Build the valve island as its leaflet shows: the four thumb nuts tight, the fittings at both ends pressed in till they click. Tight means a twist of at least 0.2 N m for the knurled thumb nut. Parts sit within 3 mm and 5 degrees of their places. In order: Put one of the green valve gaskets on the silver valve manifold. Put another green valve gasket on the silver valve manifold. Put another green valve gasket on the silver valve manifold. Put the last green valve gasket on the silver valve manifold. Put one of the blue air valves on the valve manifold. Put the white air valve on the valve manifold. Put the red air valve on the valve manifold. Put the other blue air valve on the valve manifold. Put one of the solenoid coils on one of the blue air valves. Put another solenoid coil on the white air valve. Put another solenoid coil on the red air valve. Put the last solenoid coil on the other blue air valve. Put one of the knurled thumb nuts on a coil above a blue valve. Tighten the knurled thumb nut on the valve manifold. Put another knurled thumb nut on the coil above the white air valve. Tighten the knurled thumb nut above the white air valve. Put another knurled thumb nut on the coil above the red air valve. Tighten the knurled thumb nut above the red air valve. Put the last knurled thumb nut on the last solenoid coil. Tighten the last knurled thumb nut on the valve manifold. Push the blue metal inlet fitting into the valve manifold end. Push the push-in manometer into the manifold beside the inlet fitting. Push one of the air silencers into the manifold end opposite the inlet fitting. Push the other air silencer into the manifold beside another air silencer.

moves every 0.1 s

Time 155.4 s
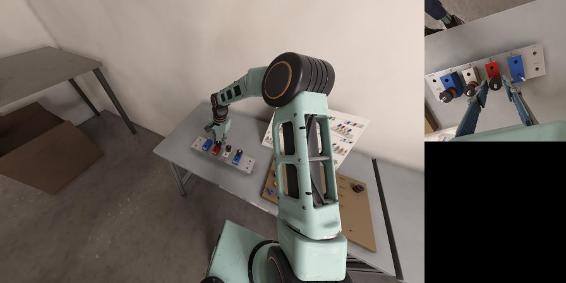C550 R509656379500600499412500548040e539534316 E524550

R501479500
R508471497
R518471493
R532481488
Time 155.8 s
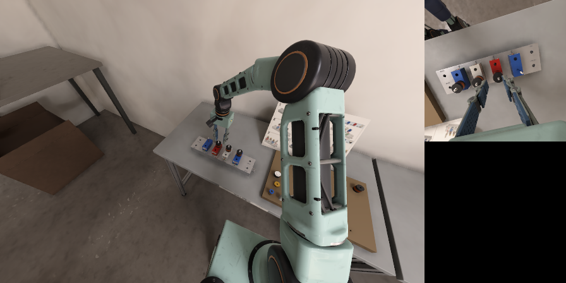C550 R512646378500600500412500548040e541528310 E524550

R546492483
R552499482
R552500482
R551501482e525490484
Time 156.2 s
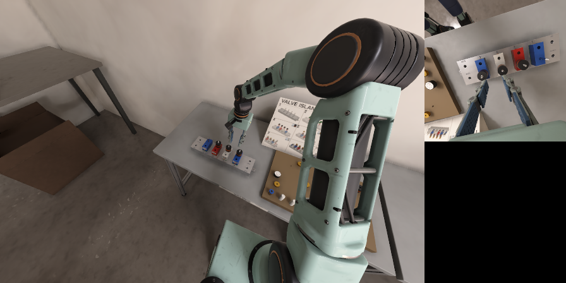C550 R533644371500600500412500548040e551521302 E524550

R552500481e525491484
R553500481
R551500481
R551500482
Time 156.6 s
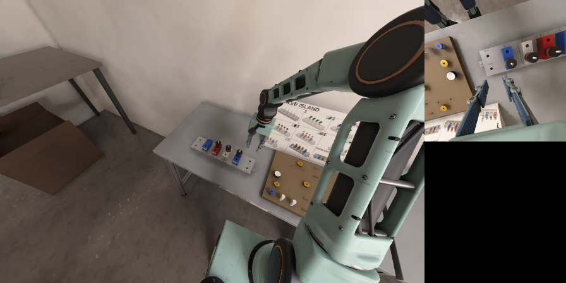C550 R553644364499600500412500548040e561517295 E524550

R552500482
R553500481
R552500481
R551500481
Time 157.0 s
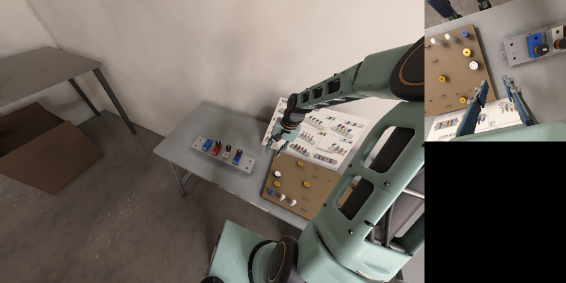C550 R578644354499600500412500548040e569516289 E524550

R552500482
R552500482
R552500481e522503487
R552500481
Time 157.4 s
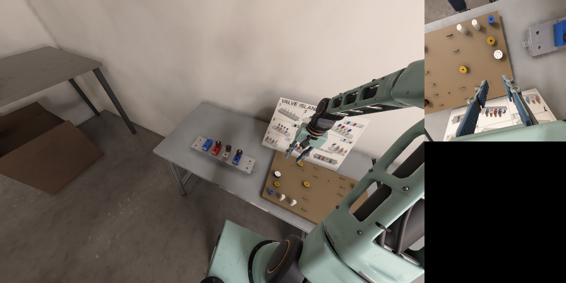C550 R601644346499600500412499548040e578517283 E524550

R552500481
R552501481
R552500481
R552500481
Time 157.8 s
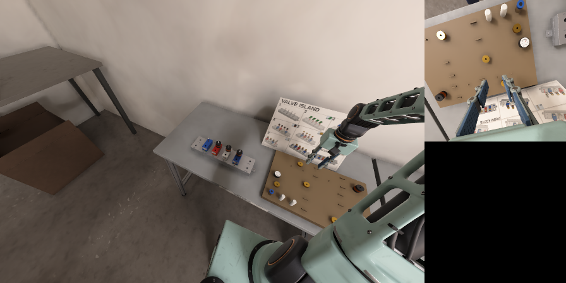C550 R623644338499600500412499548040e588520279 E524550

R553500481
R551500482
R551500482
R552502481
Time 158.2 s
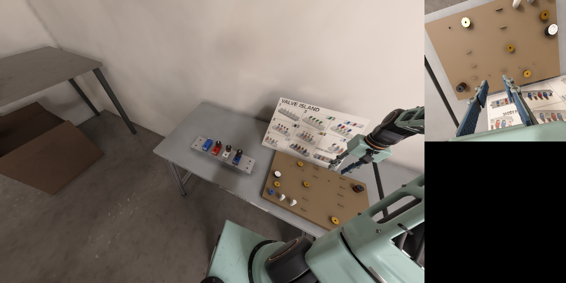C550 R646644330499600500412499548040e597526276 E524550

R551505481
R551509482e527524492
R549514483
R540520485
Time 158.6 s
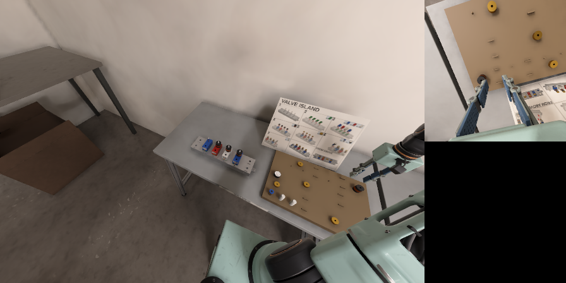C550 R668648323499600500412499548040e609536273 E524550

R530522489
R521519493
R512513496
R505506499
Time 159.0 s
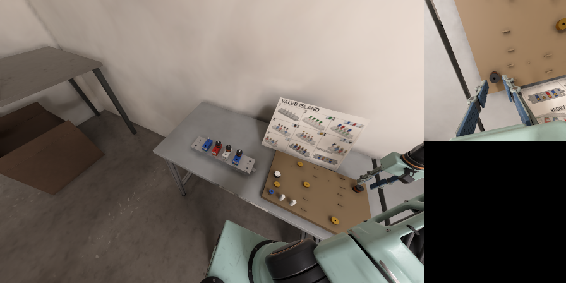C550 R677656319499600500412499548040e615545273 E524550

R501502500
hold
hold
hold
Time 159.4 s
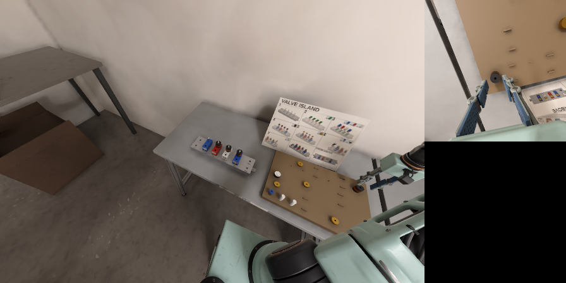C550 R678656319499600500412500548040e615545273 E524550

hold
hold
R500507500
R500515500
R500520500
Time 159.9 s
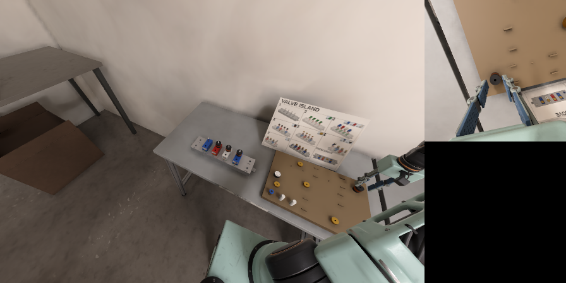C550 R678660319499600500412500548040e616547273 E524550

R501519500
R500517500
R500513500
R500507500
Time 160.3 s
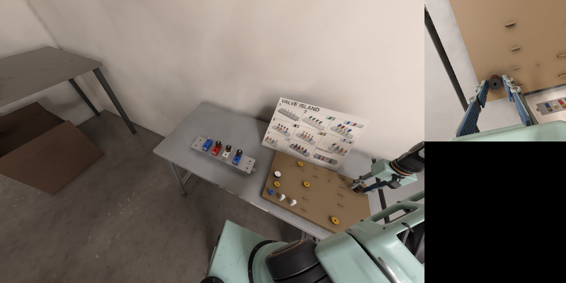C550 R678667319499600500412500548040e618551275 E524550

hold
hold
hold
R500500500500500500481
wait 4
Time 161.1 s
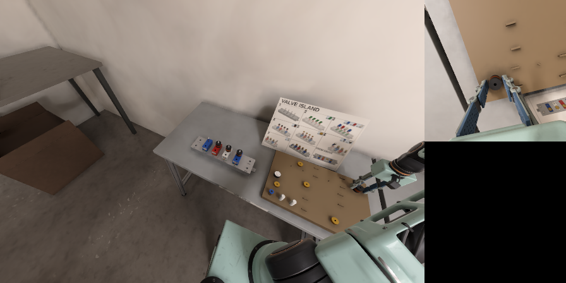C550 R678667319499600500412500548038e618551275 E524550

hold
hold
hold
hold
hold
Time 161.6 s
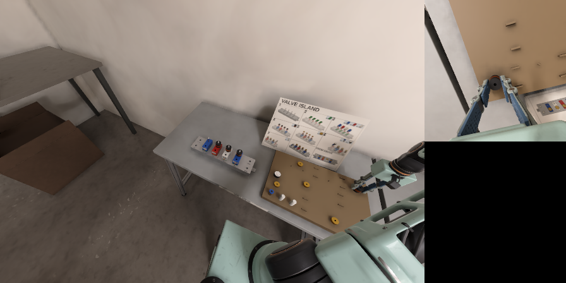C550 R678667319499600500412500548030e618551275 E524550

R500490500
R499478500
R496463501
R492455503
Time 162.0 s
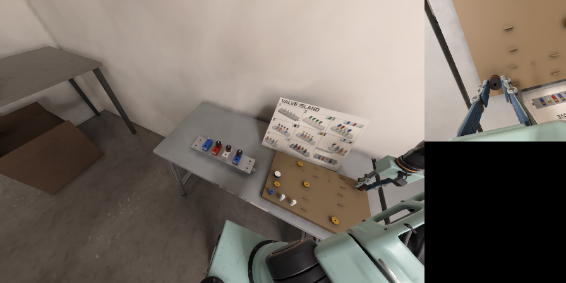C550 R677658319500600500412500548030e615546273 E524550

R480455507
R468463512
R458477516
R452488519
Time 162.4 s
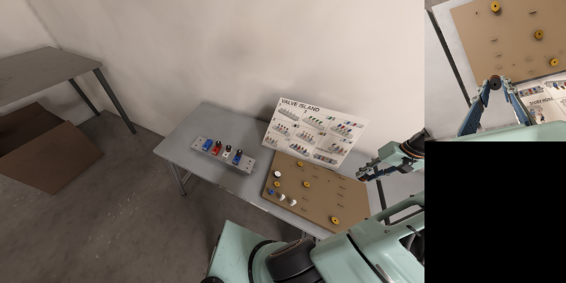C550 R665642324500600500412500548030e605532273 E524550

R449496519e478480503
R448498520
R449500519
R450500519
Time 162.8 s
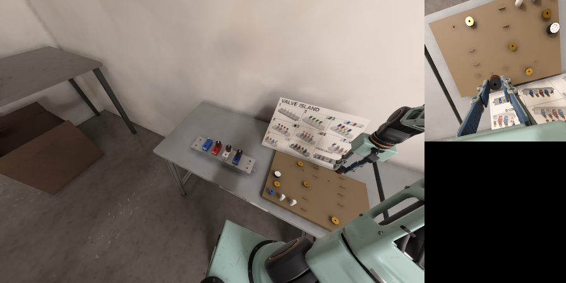C550 R643641332500600500412500548030e595524275 E524550

R449500519
R449500519
R450500519
R449500520
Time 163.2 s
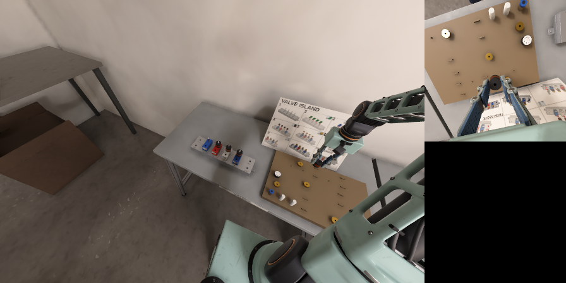C550 R621641340500600500412500548030e585519279 E524550

R450500519
R450499519
R449499519
R449500519
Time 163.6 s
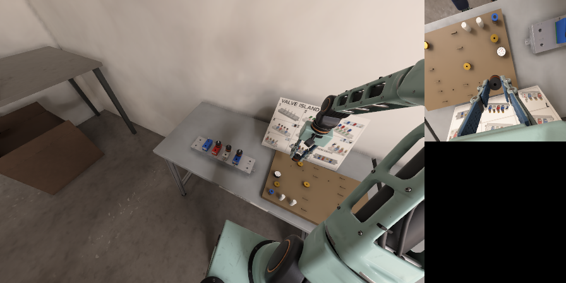C550 R599641348500600499412500548030e576516284 E524550

R449500519
R450500519e485500510
R450500519e486501511
R449500519
